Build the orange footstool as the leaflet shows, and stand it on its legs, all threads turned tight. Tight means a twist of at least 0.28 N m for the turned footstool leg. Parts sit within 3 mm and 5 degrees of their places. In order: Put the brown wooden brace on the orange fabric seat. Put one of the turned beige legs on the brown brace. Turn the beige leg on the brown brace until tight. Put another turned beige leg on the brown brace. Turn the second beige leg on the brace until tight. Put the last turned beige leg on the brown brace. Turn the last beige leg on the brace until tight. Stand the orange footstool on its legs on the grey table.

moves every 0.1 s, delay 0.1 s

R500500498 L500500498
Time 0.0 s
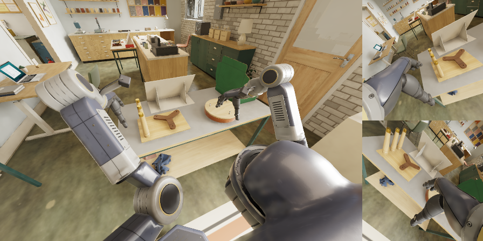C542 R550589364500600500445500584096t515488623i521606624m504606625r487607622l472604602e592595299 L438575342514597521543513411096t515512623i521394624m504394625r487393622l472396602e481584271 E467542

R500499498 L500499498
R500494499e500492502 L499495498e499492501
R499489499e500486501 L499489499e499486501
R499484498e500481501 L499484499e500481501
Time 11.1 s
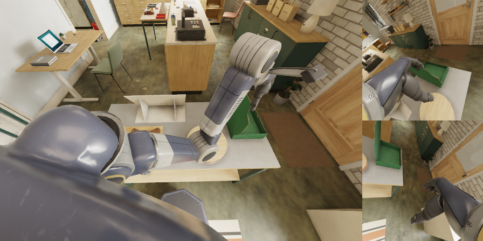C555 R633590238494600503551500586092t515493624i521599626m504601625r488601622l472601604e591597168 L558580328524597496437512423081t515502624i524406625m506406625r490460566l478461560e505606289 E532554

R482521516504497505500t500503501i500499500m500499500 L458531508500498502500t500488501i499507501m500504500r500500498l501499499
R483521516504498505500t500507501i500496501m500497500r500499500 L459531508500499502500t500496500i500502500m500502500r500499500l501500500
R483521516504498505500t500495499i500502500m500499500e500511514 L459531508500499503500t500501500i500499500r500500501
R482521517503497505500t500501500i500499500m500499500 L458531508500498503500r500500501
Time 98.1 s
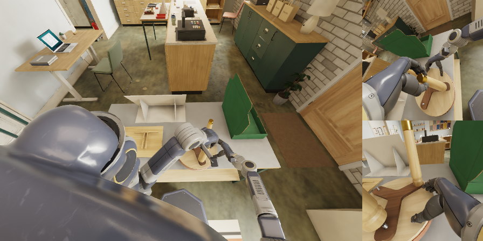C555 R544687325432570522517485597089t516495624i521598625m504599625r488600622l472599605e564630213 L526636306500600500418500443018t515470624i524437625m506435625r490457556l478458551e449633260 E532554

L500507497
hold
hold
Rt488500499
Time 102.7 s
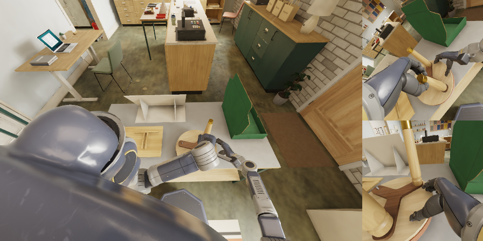C555 R545687325432570522516485598084t521497625i521595626m504597625r490600621l472599605e564630214 L526642306500600500459500409018t516470624i524437625m506436625r490457556l480462554e448633262 E532554

Rt495508501i500498500m500499500 L499503497500542500500
Rt494503500i500501500m500501500 L499503497500548500500
Rt494499499i500503499 L499503498499551500500
Rt494498499i500503499m500502500 L499503498499551499500
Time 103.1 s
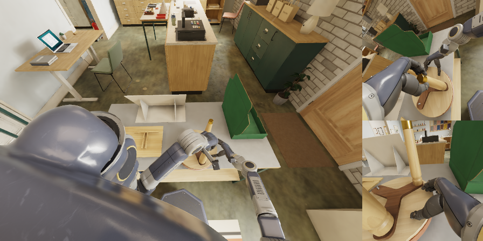C555 R545688325432570522516484597079t521501626i521594626m504596625r490600621l472599605e564630214 L526642306499600500410499456018t516470624i524437625m506436625r490457556l480462554e449632255 E532554

Rt494497500i500503500 L499503498500551499500
Rt494497500 L499503498500551499500
L499502498499551500500
R497506494t494497499 L499502498499551500500
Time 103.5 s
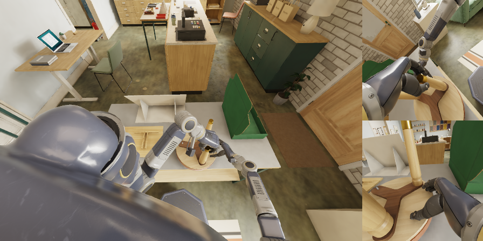C555 R545687325432570523517484597082t521500626i521597626m504597625r490599621l472599605e564630214 L526642306500600501405500531018t516471624i524438625m506437624r490457556l480462554e451633273 E532554

L500502498500551500500
L500502498500551500500e512477568
L500502497499551500500e510468571
Rt494497499i500501499 L500501497499551500500e510457574
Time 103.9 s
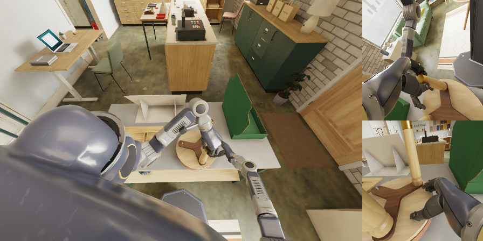C555 R545688325432570523517484597083t521499625i521597626m504597625r490599621l472599605e564630214 L526642306500600501453499589018t517471624i524438624m506438624r490457556l480462554e454625299 E532554

Rm500501500 L499502498499551500500e515447572
Ri500501500 L499502498499551500500e524440564
L500502498500550500500e534436552
L500502498500550500500e542435539
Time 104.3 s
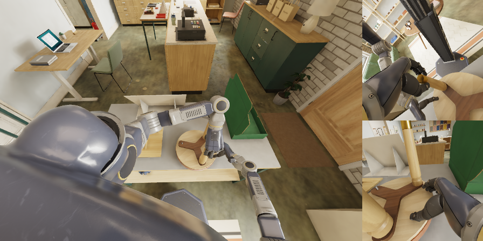C555 R545687325432570523517484597084t521499625i521598626m504598625r490599621l472599605e564630213 L526642306500600501529499596018t518471624i524438625m506438624r490457556l480462554e461601325 E532554

L500502498499550500500e547435526
L500502498499550500500e551436514
L500501498500548500500e550442503
L500501498500531500500e534464497
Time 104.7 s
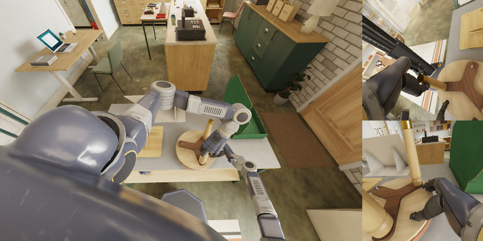C555 R544687325432570523517484597084t521499625i521598626m504598625r490599621l472599605e564630213 L525642306500600501586500550018t518471624i524438625m506438624r490457556l480462554e478574333 E532554

hold
L499501498499502499500
hold
L500502498t500477492i498511496m500511495l499500500
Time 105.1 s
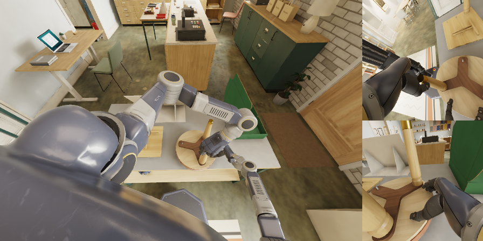C555 R545688325432570523517484597084t521499625i521598626m504598625r490599621l472599605e564630213 L526642306501600500591500542018t518471624i524438625m506438624r490457556l480462554e481571333 E532554

L500502497500499500500t500491498i499504499m500504499l499500500
L499502497500495500500t500501500i500499500m500499500l501500500
L499502498500477500500t500502500i500498500m500498500l501500500e492507502
L499502498500459500500t500503500i500497500m500497500
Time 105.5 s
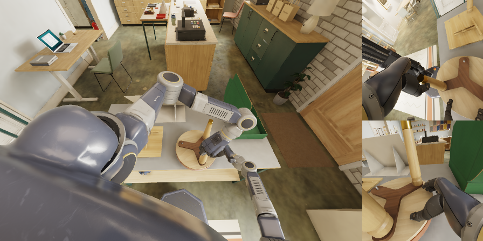C555 R544687325432570523517484597084t521499625i521598626m504598625r490599621l472599605e564630213 L526642306500600500583500556023t518474624i524435625m506436625r490457556l479462554e478572334 E532554

L499501499500450500500t500503500i500497500m500496500e469513506
L498501500500449500500t499503500i500495500m500495500r500502503l500500502
L498501500500449499500t498502500i500496500r500502506e459512503
L498501499500449499500l500499504
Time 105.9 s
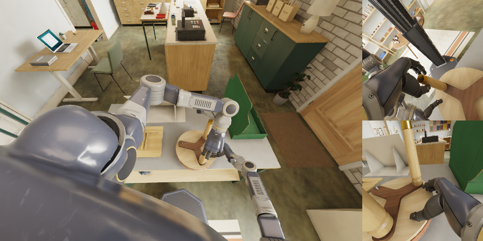C555 R545688325432570523517484597084t521499625i521598626m504598625r490599621l472599605e564630213 L526643305500600500520500598031t517477624i524431625m506431625r490459559l479462556e459577336 E532554

L499501500500449500500t498500500m500499500e457508498
L499501500500449500500r500500502l500499503
L499501500500449500500r500500502e460503493
L499501499500449500500r500500502
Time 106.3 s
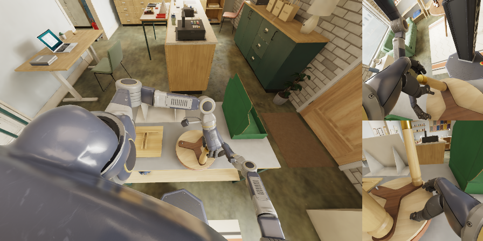C555 R545687325432570523517484597084t521499625i521598626m504598625r490599621l472599605e564630213 L526642306500600500445500583032t515477624i524430625m506430625r490459563l478461559e437579334 E532554

L499501499501453500500r500500502
L499501499501458500500r500500502
L499502498500461500500e486522487
L499502497500461500500e488547477
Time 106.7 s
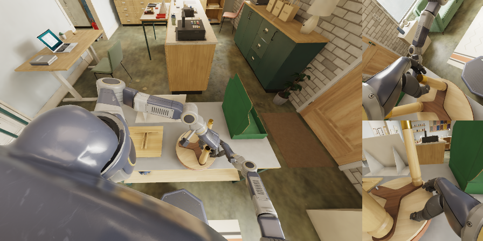C555 R545688325432570523517484597084t521499625i521598626m504598625r490599621l472599605e564630214 L526643306500600500405500531032t515477624i524430625m506430625r490459566l478461560e424581329 E532554

L499502498500460500500
L499502498500457501500
L500502498500452501500
L500502499501449501500
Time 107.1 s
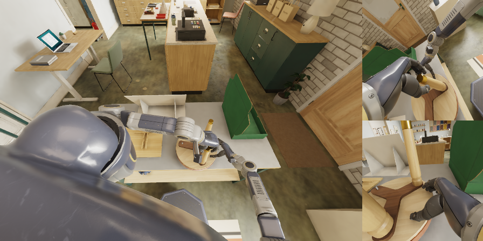C555 R545688325433570523517484597084t521499625i521598626m504598625r490599621l472599605e564630214 L526642306501600499406501465032t515477624i524430625m506430625r490459566l478461560e425603316 E532554

L499503499501448501500
L499503498501448501500
L498504498500449502500e558532474
L496505497500464502500
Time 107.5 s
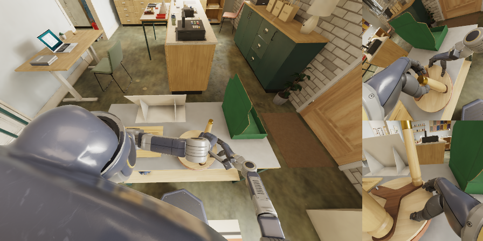C555 R545688325432570523517484597084t521499625i521598626m504598625r490599621l472599605e564630214 L527642307502600500459501409032t515477624i524430625m506430625r490459566l478461560e445622303 E532554

L496505496500485502500
L497503498
hold
Lt500499500
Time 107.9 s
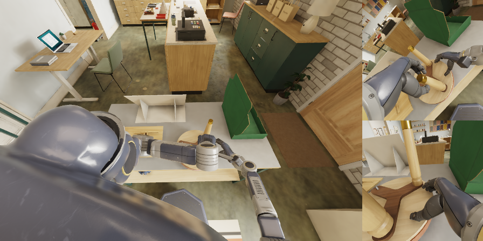C555 R545688325432570523517484597084t521500625i521598626m504598625r490599621l472599605e564630214 L526642306501600500472500404032t515477624i524430625m506430625r490459566l478461560e449624301 E532554

L498503499t500495500i500503500m501504500
L498503499500501501500
L498502499500502501500t499496500i500504500
L498502499500503500500t499496500i500503500m500499500
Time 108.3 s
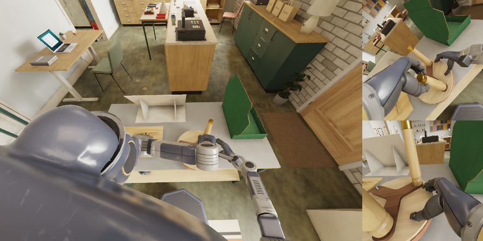C555 R545688325432570523516484597084t521500625i521598626m504598625r490599621l472599605e564630214 L526642306500600500470500404025t515473624i524433625m507433625r490459566l478461560e448623301 E532554

L497503499501505500500t500496500i500504500
L497503499501508500500t500501500i500501500
L498502500500522500500t501491497i499504499m499505499r500500499l501500499
L499502499500539500500t502477492i498511497m499512497r500500497l501500498e462474527
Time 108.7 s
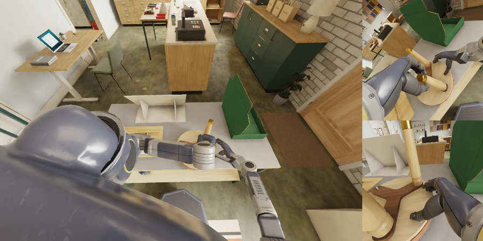C555 R545688325432570523516484597083t521500625i521598626m504598625r490599621l472599605e564630214 L526643306500600500453500412023t515471624i524434625m506433625r490459566l479461559e442621303 E532554

L498501499500548500500t503466486i497516495m499516494l501500497
L497501499500551500500t503465484i498516494m500516493r500500497
L498502499500550500500t502467485r500500497l501500497
L498502499500548500500t502468486i498517494r500500497
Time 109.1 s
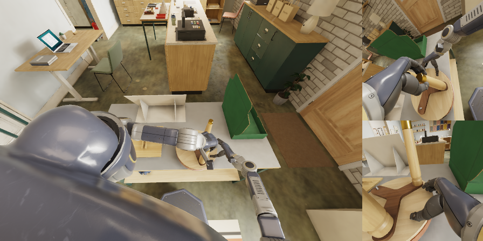C555 R545688325432570523517484597084t521499625i521598626m504598625r490599621l472599605e564630214 L526643306499600500405499468018t517468624i524436625m506434625r490459562l479461556e424603316 E532554

L499502499499545500500t501470487i497515495r500500497l500500498
L499502499499541500500t501472488i497514495r500500497l500500498
L499501499499539499500t501475490i497512496m499514494l500499498
L500501499500539499500t501476491m499514495r500499498l500499498
